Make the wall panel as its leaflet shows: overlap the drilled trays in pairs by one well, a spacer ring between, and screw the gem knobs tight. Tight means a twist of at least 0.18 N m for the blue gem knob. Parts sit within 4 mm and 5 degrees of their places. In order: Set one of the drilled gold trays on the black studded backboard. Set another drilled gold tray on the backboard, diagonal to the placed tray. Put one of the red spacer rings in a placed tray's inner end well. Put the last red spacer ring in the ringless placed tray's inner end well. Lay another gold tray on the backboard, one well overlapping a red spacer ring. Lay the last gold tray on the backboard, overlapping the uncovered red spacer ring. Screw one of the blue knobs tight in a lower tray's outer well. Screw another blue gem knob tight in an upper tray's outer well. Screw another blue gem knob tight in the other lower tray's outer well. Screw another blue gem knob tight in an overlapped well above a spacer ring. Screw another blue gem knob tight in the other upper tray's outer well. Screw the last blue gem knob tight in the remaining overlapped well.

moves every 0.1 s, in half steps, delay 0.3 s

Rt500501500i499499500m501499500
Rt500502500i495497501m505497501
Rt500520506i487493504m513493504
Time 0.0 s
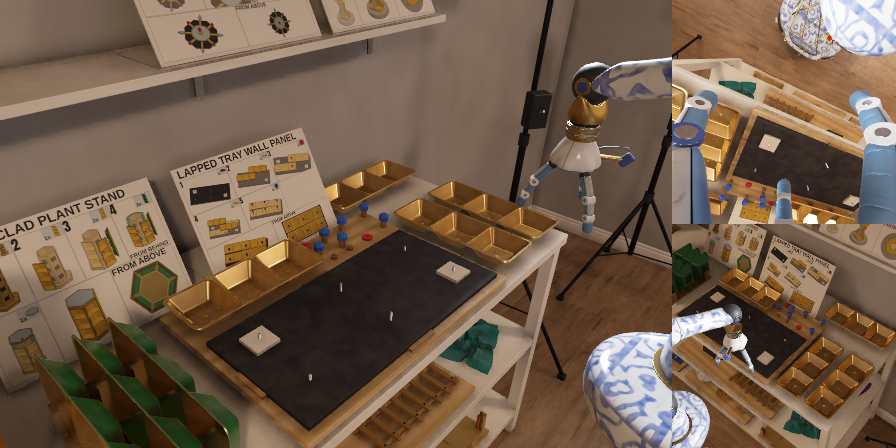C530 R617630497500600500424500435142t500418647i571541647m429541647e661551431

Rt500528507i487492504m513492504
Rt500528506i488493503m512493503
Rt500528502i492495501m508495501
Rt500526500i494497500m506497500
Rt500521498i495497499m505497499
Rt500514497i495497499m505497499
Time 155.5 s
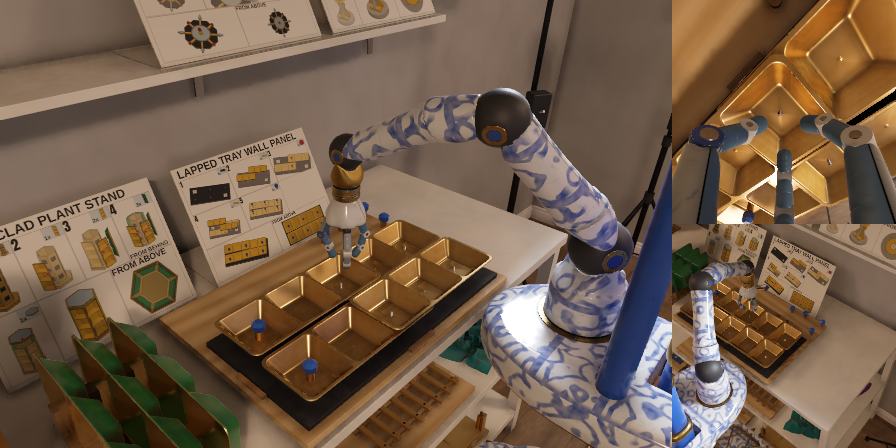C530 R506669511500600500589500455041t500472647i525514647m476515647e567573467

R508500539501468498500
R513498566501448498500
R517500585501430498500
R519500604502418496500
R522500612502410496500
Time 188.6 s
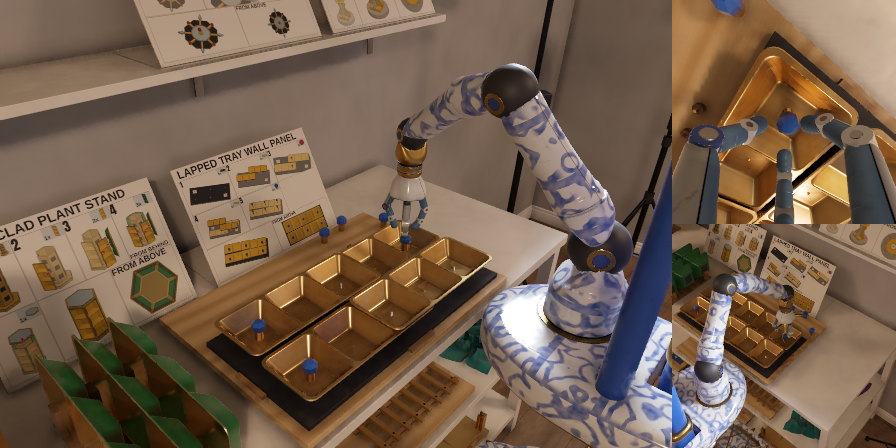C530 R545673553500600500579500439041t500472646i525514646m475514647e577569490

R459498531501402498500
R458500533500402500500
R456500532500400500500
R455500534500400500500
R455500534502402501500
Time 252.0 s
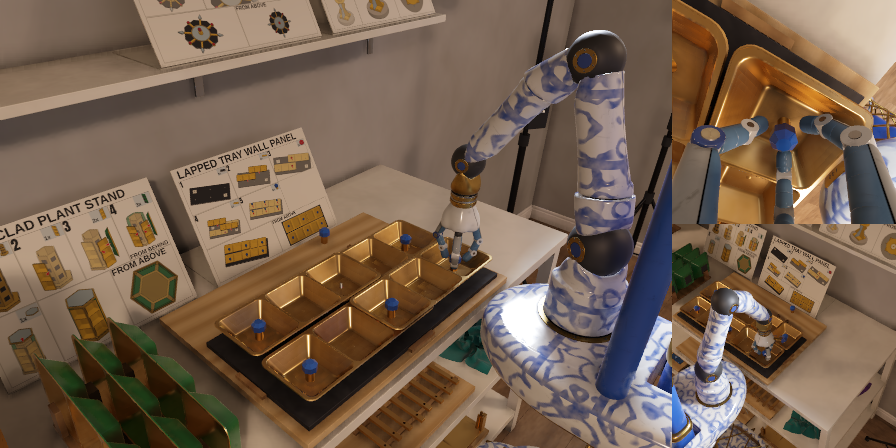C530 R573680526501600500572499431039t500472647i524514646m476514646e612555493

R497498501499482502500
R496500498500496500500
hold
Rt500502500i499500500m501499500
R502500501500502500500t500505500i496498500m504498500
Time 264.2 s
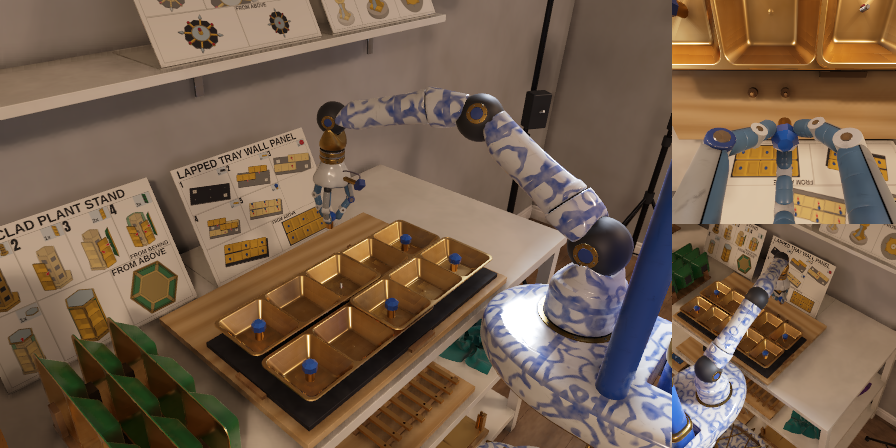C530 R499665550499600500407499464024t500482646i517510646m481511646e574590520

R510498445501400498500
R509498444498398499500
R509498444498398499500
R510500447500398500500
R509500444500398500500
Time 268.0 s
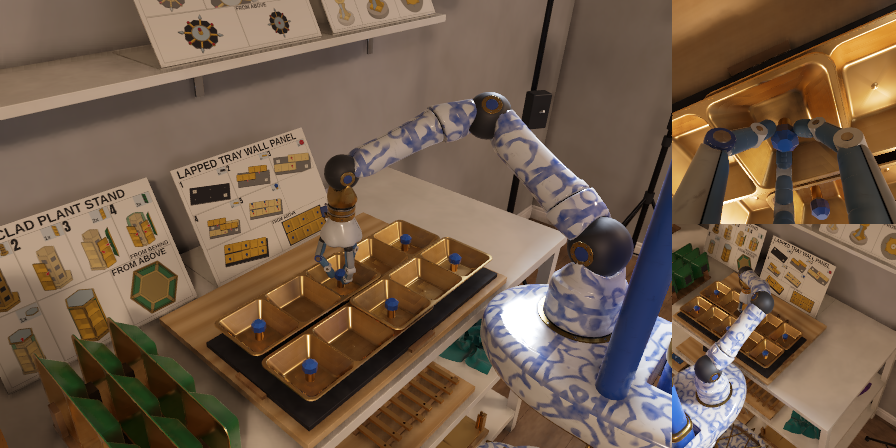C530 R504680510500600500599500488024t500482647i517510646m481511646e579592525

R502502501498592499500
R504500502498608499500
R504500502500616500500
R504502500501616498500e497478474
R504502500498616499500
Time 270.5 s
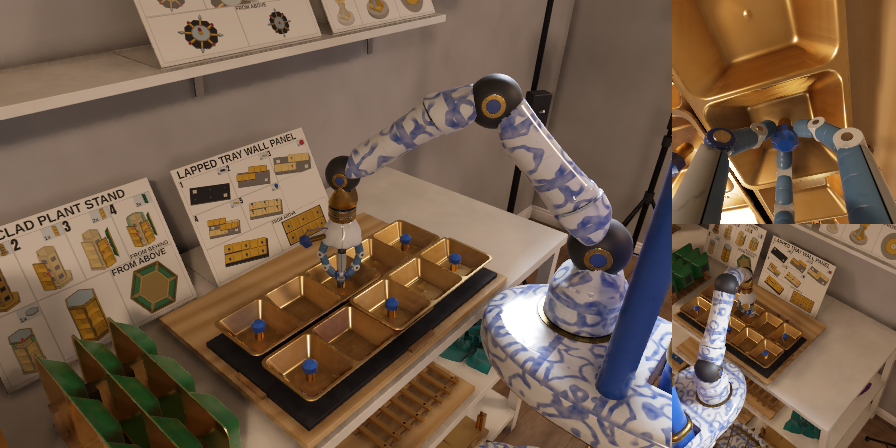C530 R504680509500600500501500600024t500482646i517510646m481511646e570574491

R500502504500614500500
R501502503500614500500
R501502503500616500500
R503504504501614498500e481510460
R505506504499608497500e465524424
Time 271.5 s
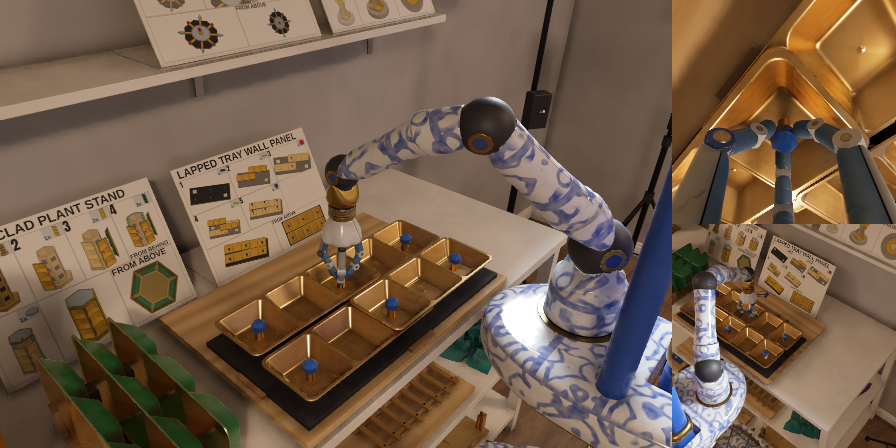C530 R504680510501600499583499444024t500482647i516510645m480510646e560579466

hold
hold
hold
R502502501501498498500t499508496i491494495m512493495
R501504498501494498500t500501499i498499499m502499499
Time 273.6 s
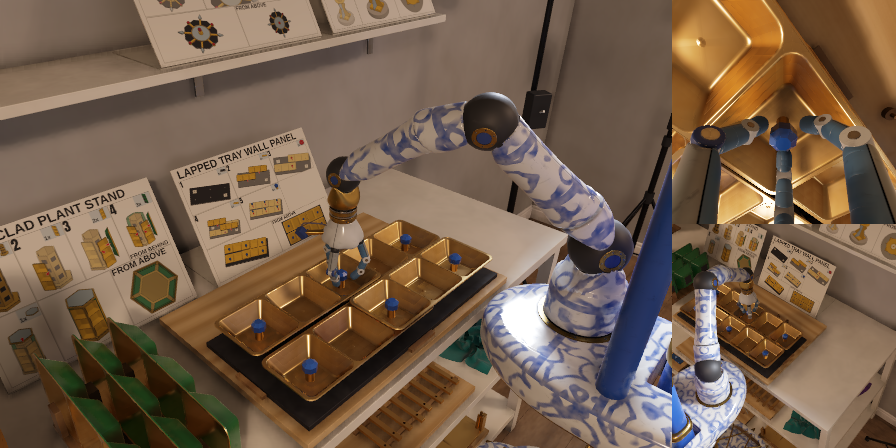C530 R504680509500600501533499594039t500473647i524514647m477514647e563576472

R500500500500382500500
R499498502500382500500
R500498500500382500500
R500500500500384500500
R500500500500382500500
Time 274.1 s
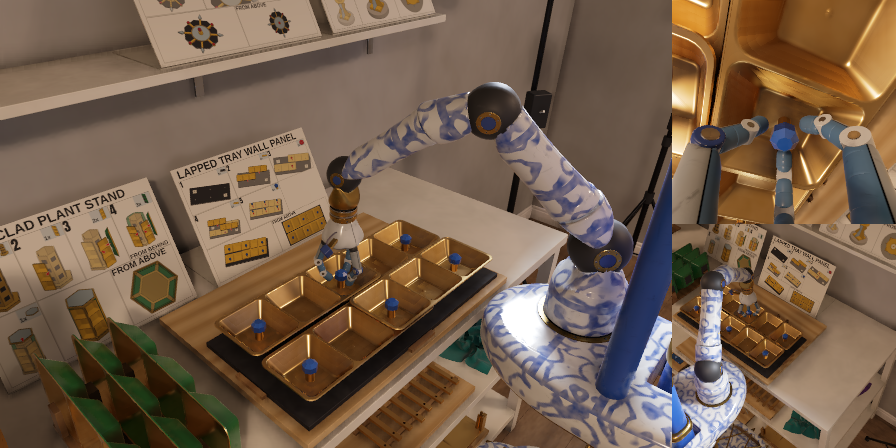C530 R504680509499600500432500573039t500473647i524514647m477514647e566574479

R500500500500382500500
R500500500500382500500
R500500500500382500500
R500500500500382500500
R500500500500384500500
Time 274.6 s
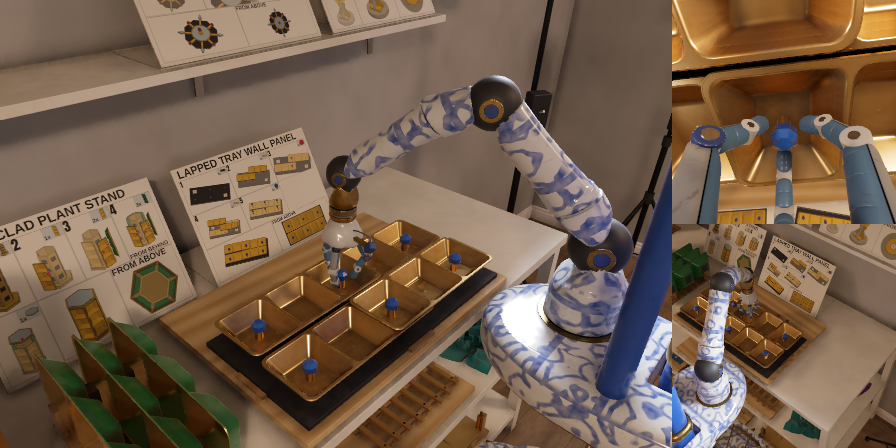C530 R504680509500600500404500473039t500473647i524514647m477514647e569573488

R502500501500382500500e508504521
R502500501502382501500
R501498498502382501500
R500498500500382500500
R500500500500382500500
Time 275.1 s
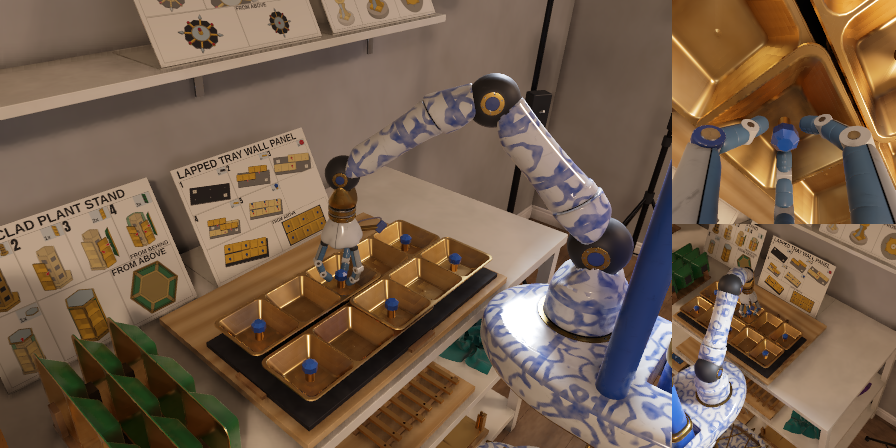C530 R504680510501600499479500402039t500473647i524514647m477514647e571575495

R500500500500384500500
R501500498500384500500
R501500498500386500500
R502502501499400502500e517526557
R503502499499422502500e525556593
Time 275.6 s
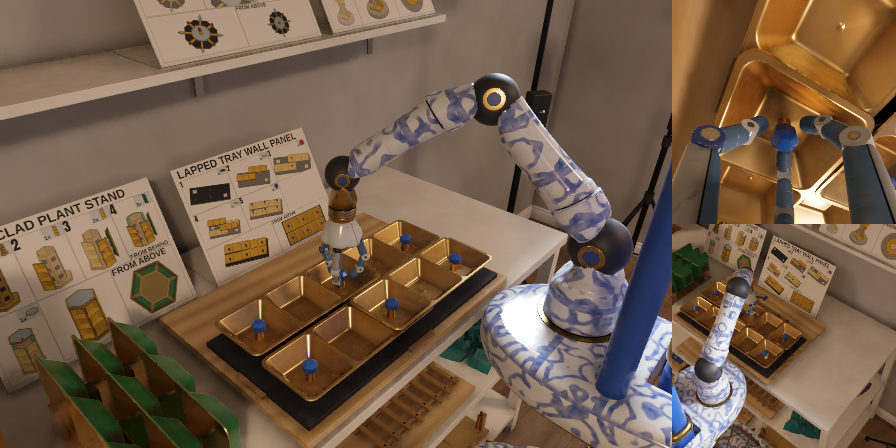C530 R504680510501600501577500437039t500473647i524514647m477514647e574577503

R499498502499458502500e520550576
hold
hold
R500500500500500500500
hold
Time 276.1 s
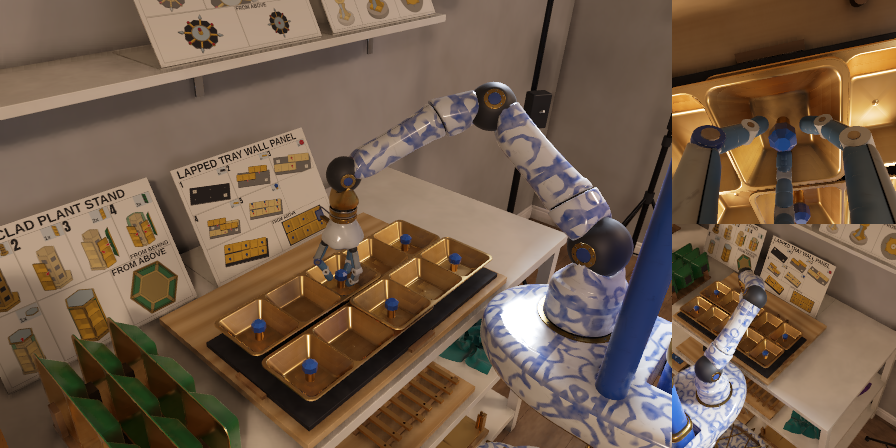C530 R504680510500600501599500510039t500473647i524514647m477514647e578586519

hold
R501500498500504500500t500503500i497498500m502498500
R501500498500506500500t500505500i495497500m504497500
R501498498500506500500t500505500m504497500
R500498500500506500500t500505500i495497500m504498500
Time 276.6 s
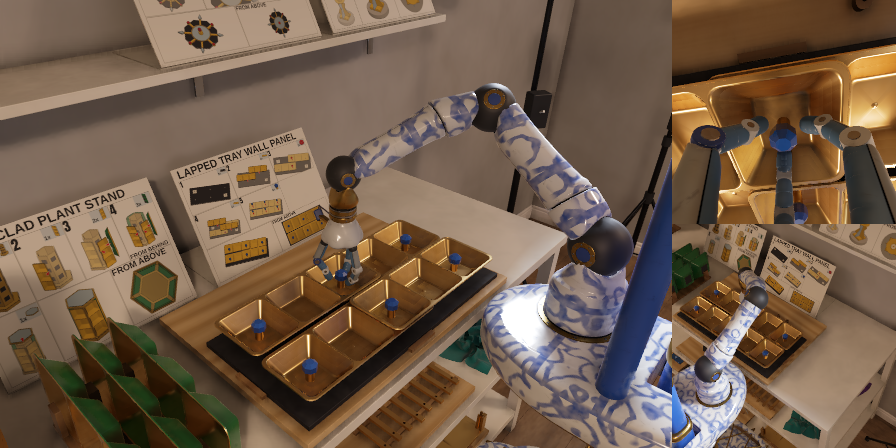C530 R504680510500600501599500511039t500473647i524514647m477514647e578586520

R500500500500506500500t500505500i495497500m505498500
R500500500500510500500t500500499i499499500m505498500
R501500498500532500500t500502499i497498498m501499499
R501500498500560500500t500508497i490494495m508495496
R500500500500588500500t500514495i483492492m513491493
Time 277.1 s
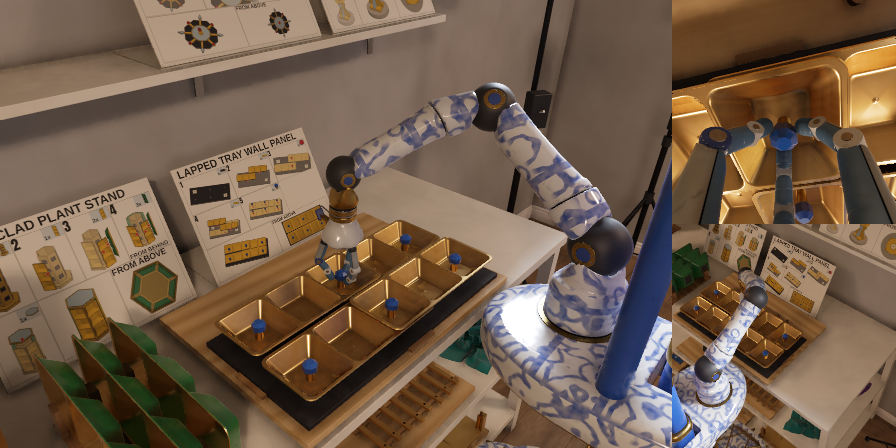C530 R504680509500600501600500506027t500478647i519511647m481511647e578586519

R500500500498608499500t500515493i481491490m515490491
R500500500498618499500t500516493i480490489m517489490
R500500500501618498500t500517492i478488488m518488489
R501500498501620498500i479488488
R501500498500620500500
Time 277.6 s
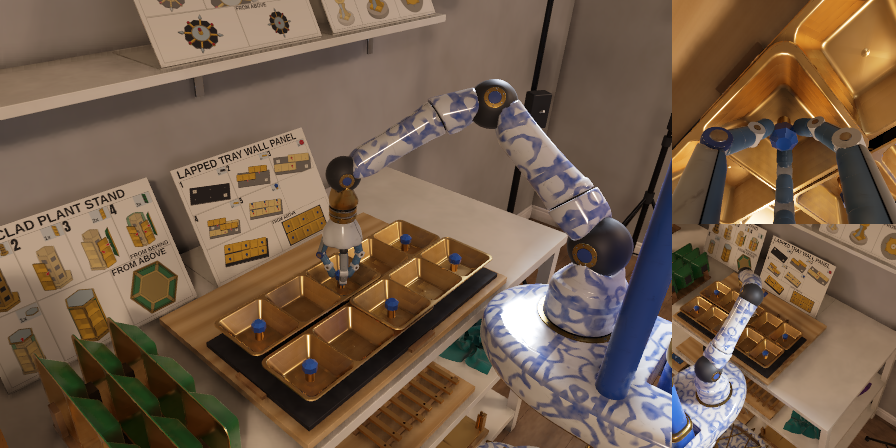C530 R504680509500600500584500446024t500479647i518510647m483510646e577582514

R501500498498618499500e493488477
R501500498498618499500
R500500500498620499500
R501500498500618500500
R501500498500618500500
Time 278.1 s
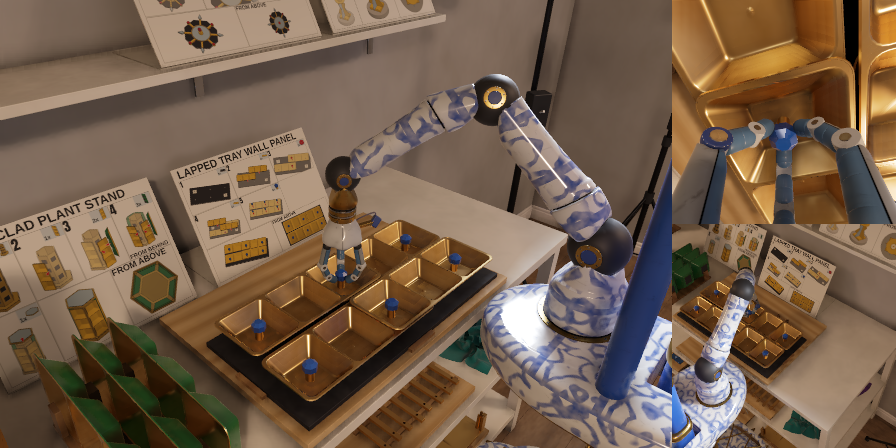C530 R504680509500600500490500400024t500480646i517510646m483510646e575578506

R501500498498618499500
R501500498498618499500
R501500498498618499500
R501500498500618500500
R501500498500620500500
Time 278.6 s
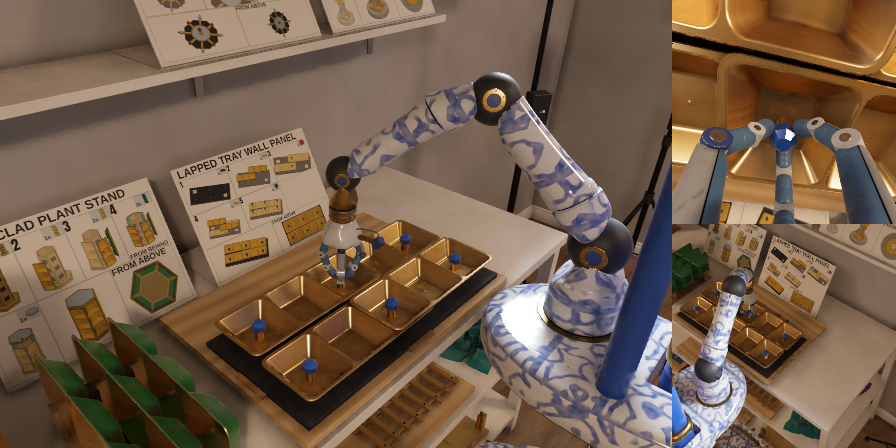C530 R504680509500600499407500464024t500480646i517510646m483510646e572575498

R501500498500620500500
R501500498498618499500
R501500498498618499500i481487488m519487488
R501500498500618500500
R501500498500618500500
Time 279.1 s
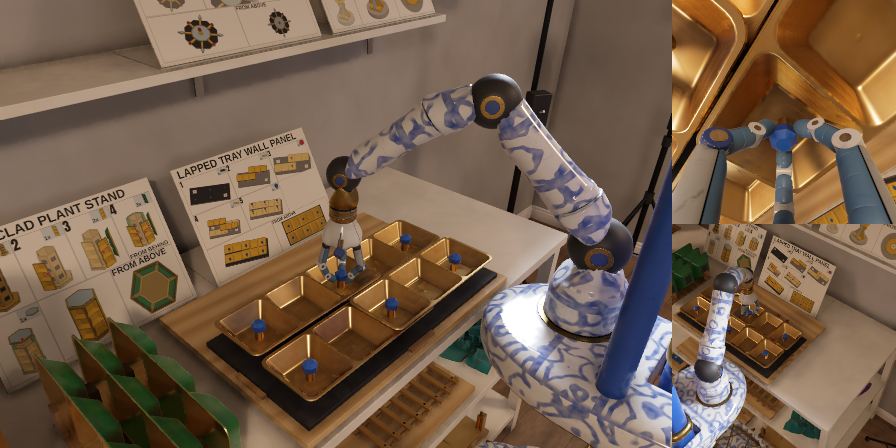C530 R504680509499600500426500567024t500480646i517511646m483510646e570573489

R501500498500618500500
R501500498500620500500
R501500498500620500500
R501500498500618500500
R501500498500618500500
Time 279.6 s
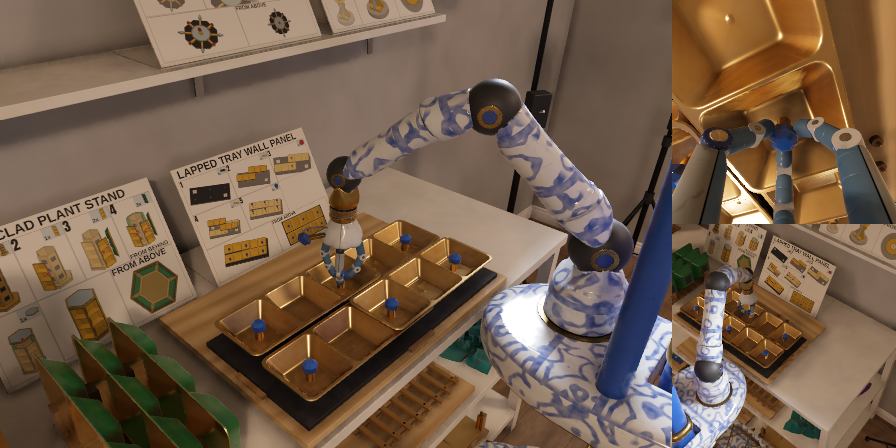C530 R504681509499600500525500597024t500480646i517510646m483510646e567574481

R500500500500618500500
R500500500501618498500
R500500500499618497500
R500502500500614500500e483520461
R504504502501598498500e468540427
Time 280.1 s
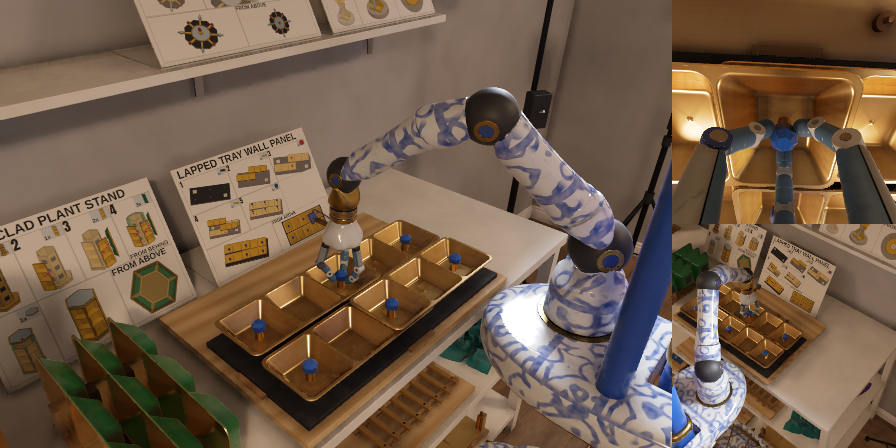C530 R504681509499600500598501521024t500480646i517510646m483510646e564575473

R504504502501576498500e449576392
R500500500500544500500e461570413
hold
R499500502500502500500
Rt500513495i486491493m513490493
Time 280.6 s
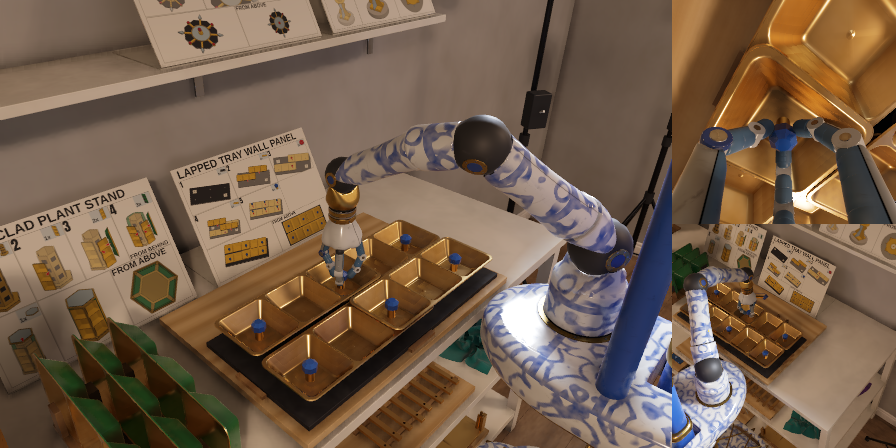C530 R504681509501600500574499433024t500479646i516510646m483509646e557584457

Ri485490493
R502500501t500511496i487492494m512491494
R502500501500498500500t500504498i495497498m505496498
R502500501500496500500t500500499i500500499m500500499
R501500503500494500500t500499500i501500500m499501500
R501500503501490498500t500499500i502501500
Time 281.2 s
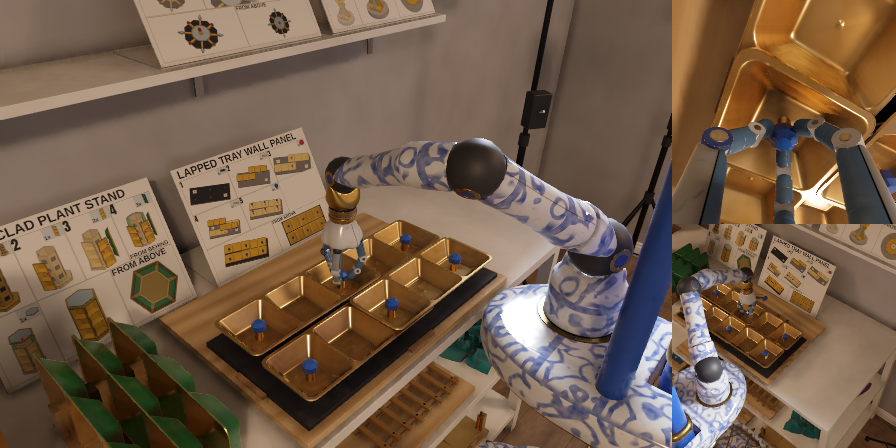C530 R504680509500600500569500428024t500479647i517510647m483510646e555589452

R500500500501470498500t500498500i502501500m499501500
R500500500500442500500t500495500i505502500m497502500
R500500500500414500500m496503500
R500500500500394500500m497502500
R500500500500382500500e512476526
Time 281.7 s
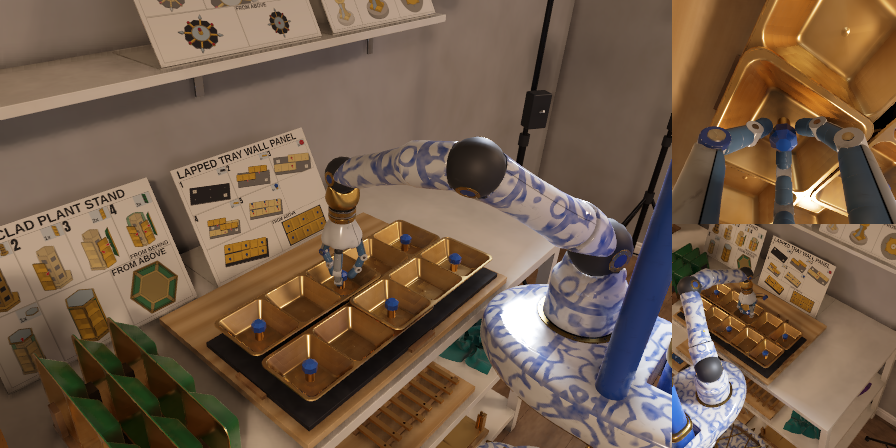C530 R504680509501600501578500437029t500477647i519512647m480511647e555588453

R502498501500380500500
R500498500500380500500
R500498500500380500500
R500500500500382500500
R500500500499382502500e513484528
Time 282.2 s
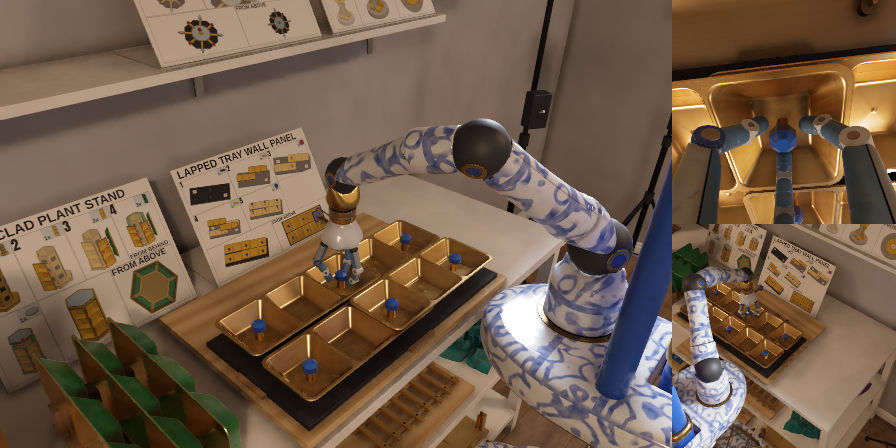C530 R504681509500600501596499527038t500473647i523513647m477514646e558582459

R500498500500382500500
R500498500500382500500
R500498500500380500500
R500500500500380500500
R500500500500382500500
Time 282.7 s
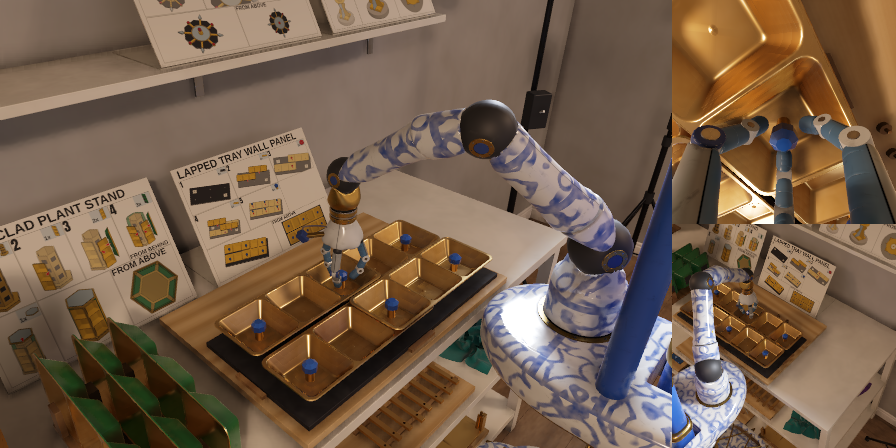C530 R504681509499600501519499598038t500473647i523513647m477514646e562577467

R500498500500382500500
R500498500500380500500
R500500500500382500500e507498528
R500500500500380500500
R500500500500380500500
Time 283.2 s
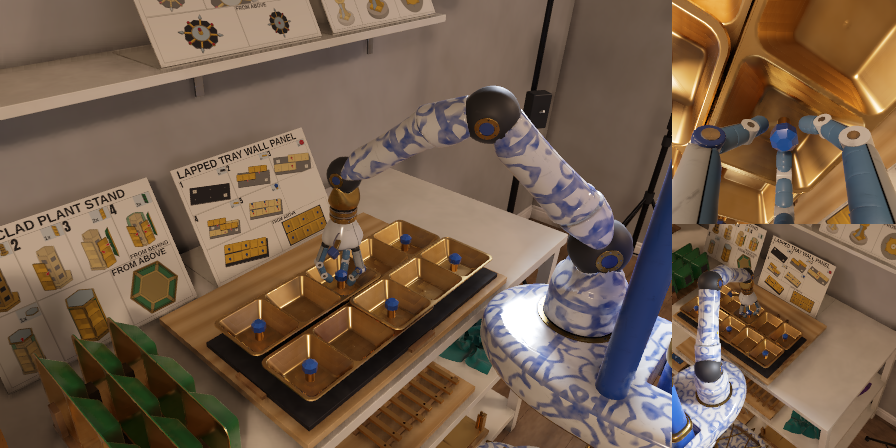C530 R504681509499600500421499561038t500473647i523513647m477514646e565574476

R502498501501380498500
R500500500501380498500
R500500500500382500500
R500500500500382500500
R500500500500380500500e509502524
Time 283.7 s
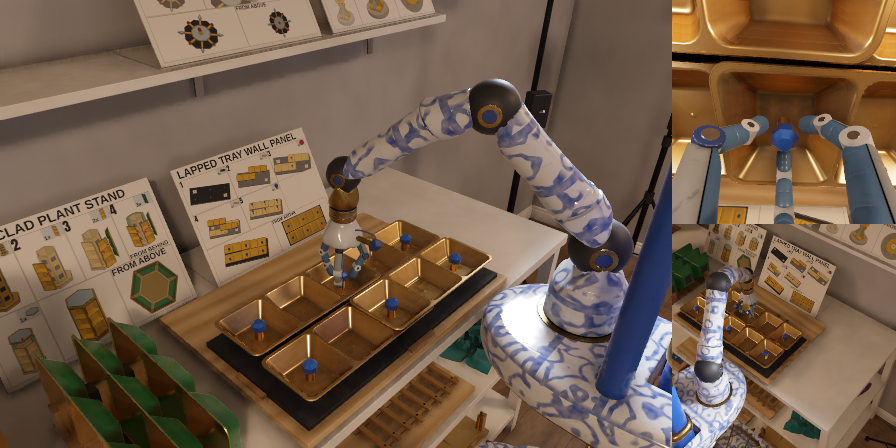C530 R504681509500600500410500457038t500473647i523513647m477514646e568574484

R500500500500382500500
R500500500500382500500
R502498501500380500500
R502498501500380500500
R501500498499382502500
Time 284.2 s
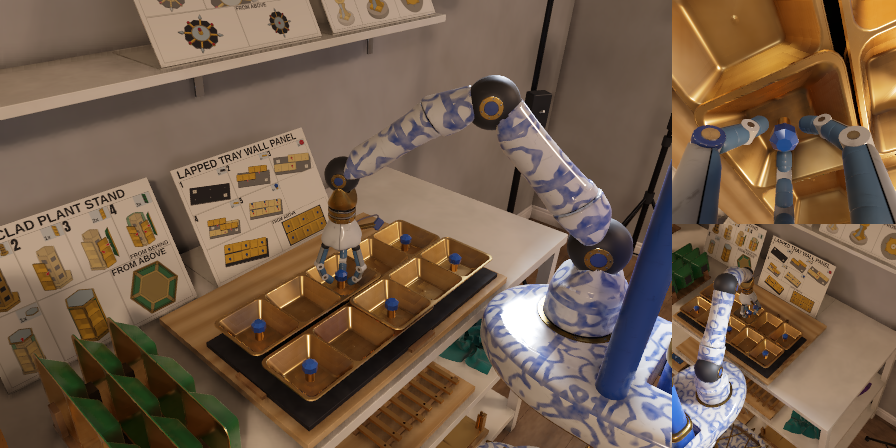C530 R504681509501600500498500400038t500473647i523513647m477514646e570574492

R501500498499382502500
R500502500500384500500e514514546
R503502499500400500500e521532578
R503502499500422500500e529562616
R499496502499452502500e525560596
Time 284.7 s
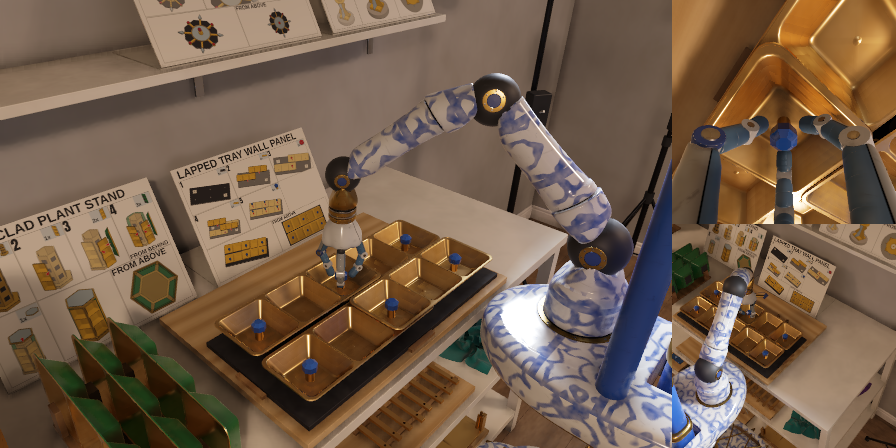C530 R504681509500600500588500453038t500473647i523513647m477514646e573576500

hold
hold
hold
R500500500500504500500t500502500i498499500m501499500
R500500500t500505500i495497500m504497500
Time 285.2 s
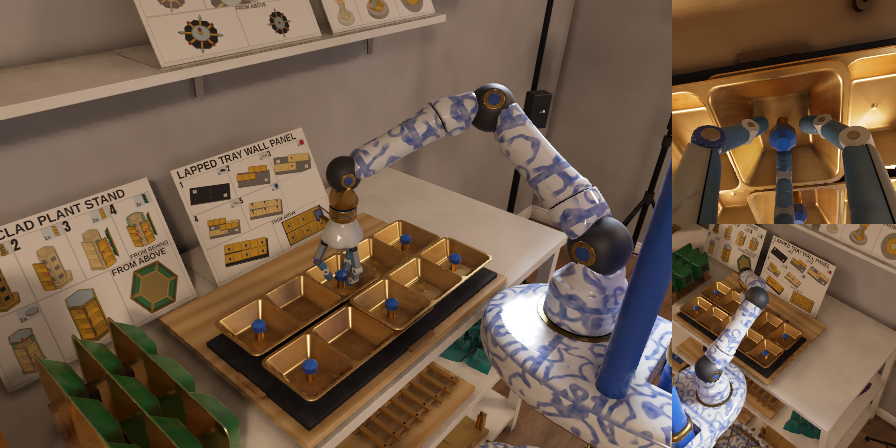C530 R504680510500600501599500512038t500473647i523513647m477514646e578586520

R500500500500506500500t500505500
R500500500500506500500t500505500i495497500m504498500
R500498500500506500500t500505500i495497500m504498500
R500498500500510500500t500501500i499500500m504498500
R500500500500532500500t500502499i497499498m501499499
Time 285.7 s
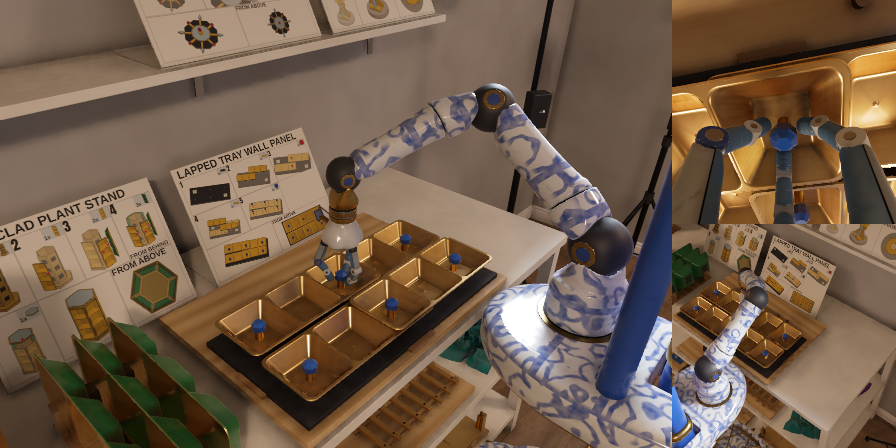C530 R504681509500600501600500509031t500477647i520511647m480512647e578586520

R500500500500558500500t500508497i489494495m508495496
R500500500500586500500t500514494i482490491m515491492
R500500500498604499500t500517492i478488488m519488489
R500500500498614499500m519488489
R500498500500614500500
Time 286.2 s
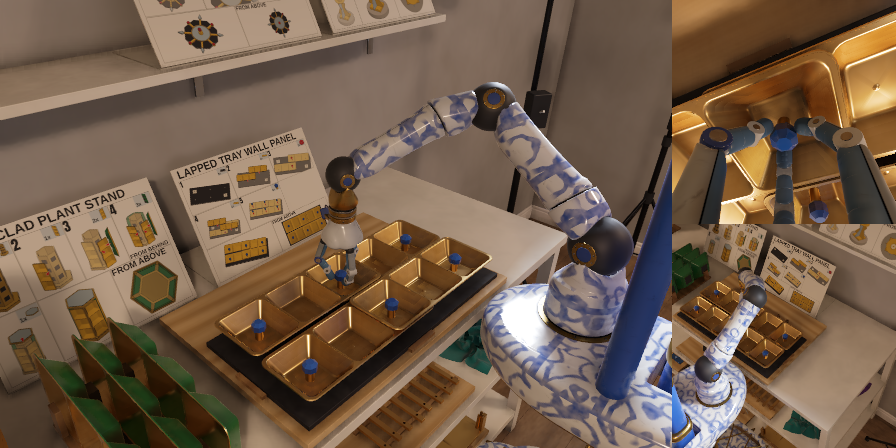C530 R504681509500600501599500484026t500479647i519510647m482511646e578585518

R500498500501616498500
R500498500501616498500
R500500500500614500500e493488477
R501498498500614500500
R500498500498616499500
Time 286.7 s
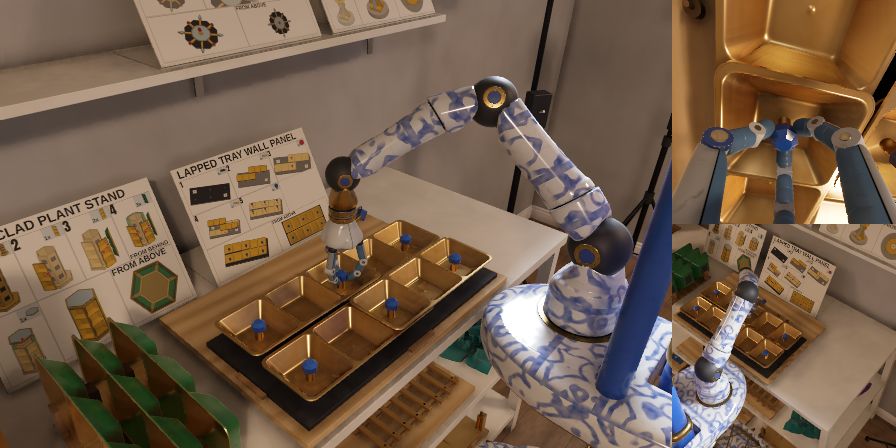C530 R504681509501600500538500407024t500480646i518509647m483510646e575580510

R500500500498614499500
R500500500500614500500
R500500500500614500500
R500500500500616500500
R500500500500616500500
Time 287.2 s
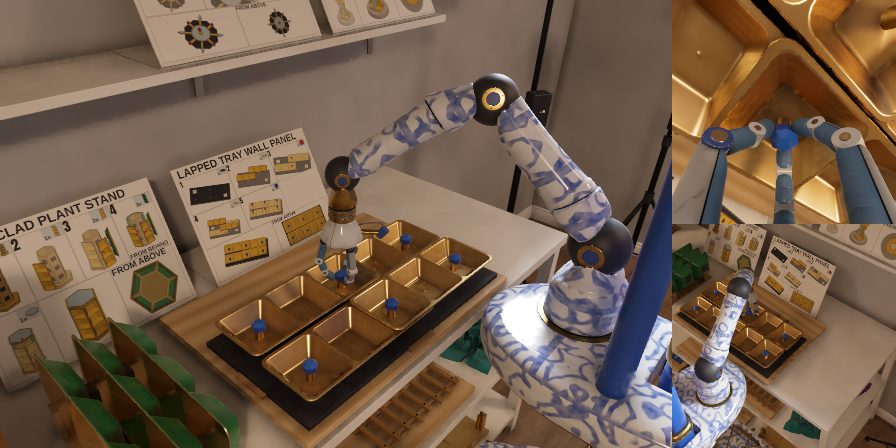C530 R504681509501600499437500422024t500480646i518509647m483510646e573577503

R500500500500614500500
R500500500500614500500
R500500500498614499500
R500500500498614499500
R500500500500616500500
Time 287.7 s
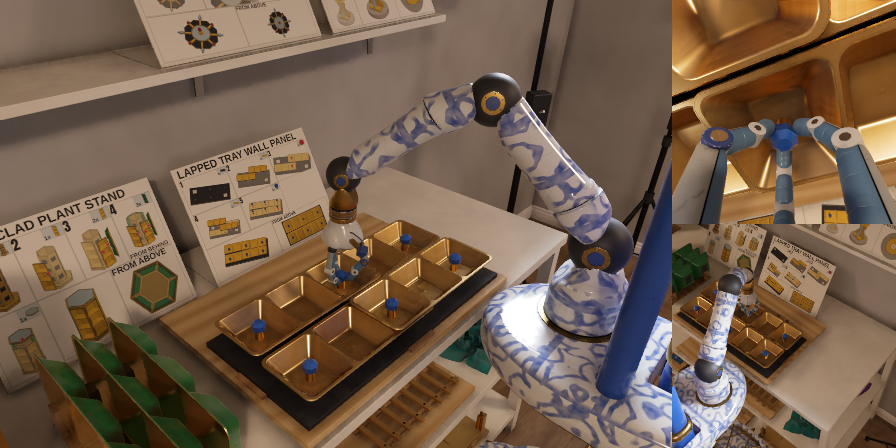C530 R504681509500600500401500517024t500480646i518509647m483510646e571574494

R500500500500616500500
R500500500500614500500i478490488m518487489
R500500500500614500500
R500500500500616500500
R500500500500612500500
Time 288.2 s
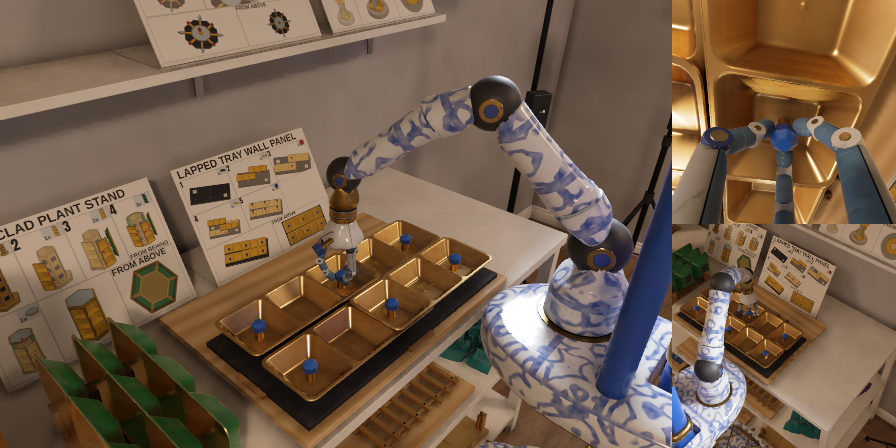C530 R504681509499600499468500595024t500480646i518509647m483510646e569573486

R500500500501596498500
R500500500501578498500
R500500500500568500500t500514494i481492490m515489491
R500500500500564500500t500511495i484493492m512490493
R500500500500564500500
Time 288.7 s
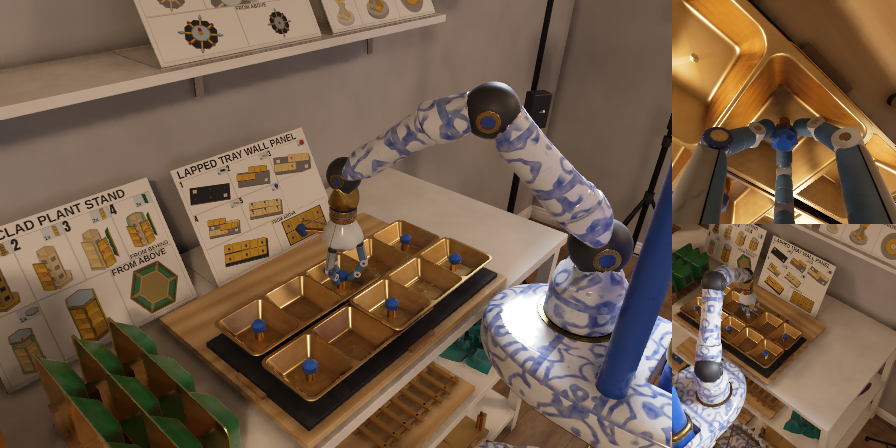C530 R504681509500600500562500578024t500480646i518510647m483510646e566574479

R500500500500564500500
R502500501500564500500i484494492
R500500500500562500500t500513494i482493491m514489492
R500500500500562500500t500515493i480492489m516487490
R500500500500564500500t500516492i477491488m517486489
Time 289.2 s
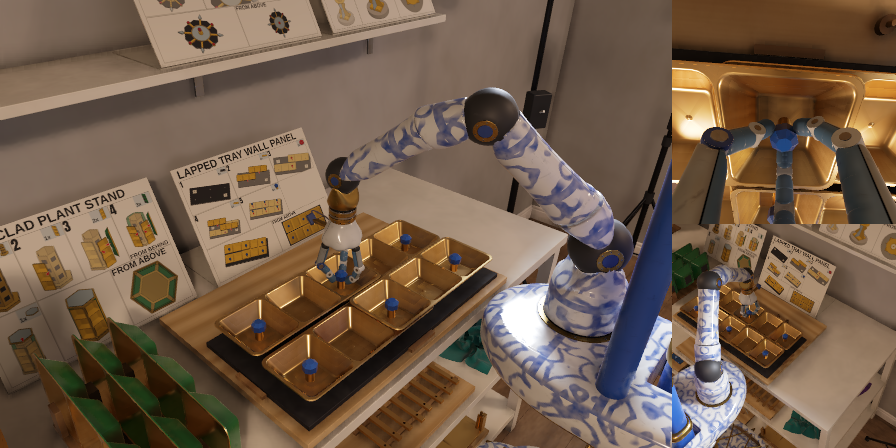C530 R504681509500600500596500528024t500480646i518509647m483511646e564575474

R500500500500564500500i477492488
R502500501500564500500
R502500501501564498500m516485489e483520461
R504502502501562498500e467544425
R502500501500546500500e466552422
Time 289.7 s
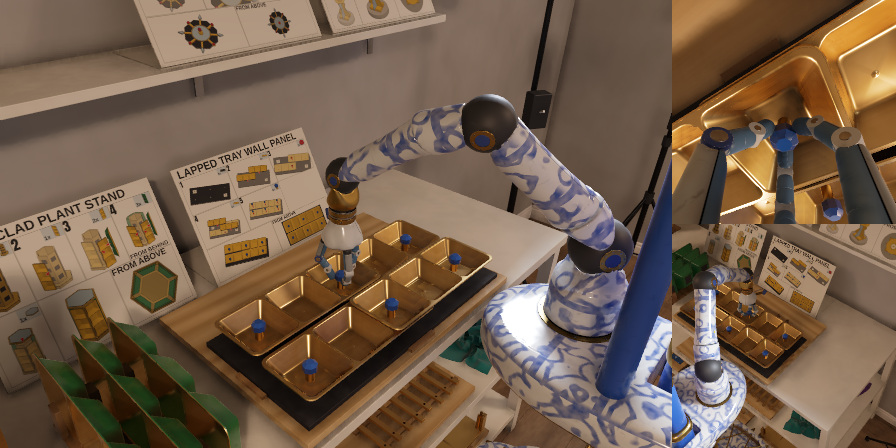C530 R504681509500600500596500471024t500480646i518508646m484511646e562577470

R502500501500528500500i476494488m515484489e474544443
R502500501500498500500e501498503
Ri475496488m514482490
hold
hold
